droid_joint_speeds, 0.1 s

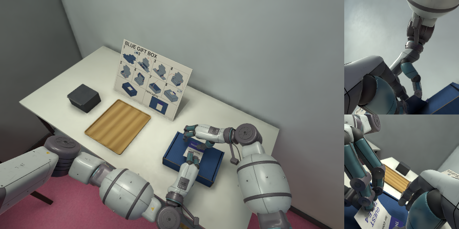R joints 61 27 -55 75 105 -67 -71, 704 8 106, -3 34 -94, -9 94 34, 47, tips 22 26 152, 30 93 154, 6 93 154. L joints 53 23 -91 106 -52 -100 91, 622 -28 117, 82 24 -52, -53 -6 -85, 0, tips 22 -48 152, 30 -64 154, 5 -64 154. Torso joints 552. Camera 264 -98 883, 53 28 -80, 54 -84 7

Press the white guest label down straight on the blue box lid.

[0.00, 0.00, 0.00, 0.00, 0.00, 0.00, 0.00, 0.55, 0.000, 0.000, 0.000, 0.000, 0.000, 0.000, 0.000, 0.000, 0.000, 0.00, 0.00, 0.00, 0.00, 0.00, 0.00, 0.00, 1.00, -0.027, 0.070, 0.029, -0.003, -0.043, 0.018, 0.001, -0.037, 0.015, 0.000]
